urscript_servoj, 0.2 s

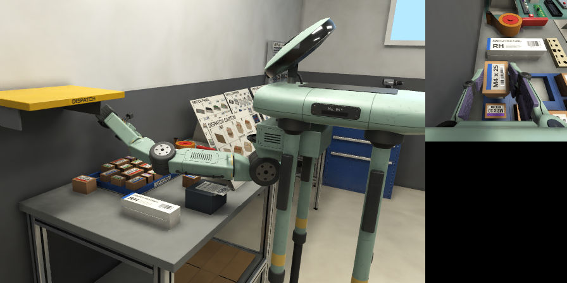R joints -29 88 62 48 63 91 65, 896 -104 119, 0 -77 -64, -100 1 0, 47. Torso joints 592. Base. Camera -152 1085 553, 46 -85 -26, -87 -49 4
servoj([-0.4988, 1.5430, 1.0734, 0.8435, 1.1042, 1.5952, 1.1393])
rq_move(154)
set_torso([0.592])
set_base([0.000, 0.000, 0.0000])

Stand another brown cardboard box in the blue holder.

servoj([-0.5059, 1.5209, 1.0798, 0.8591, 1.1116, 1.5823, 1.1472])
rq_move(173)
set_base([0.000, 0.000, 0.0001])
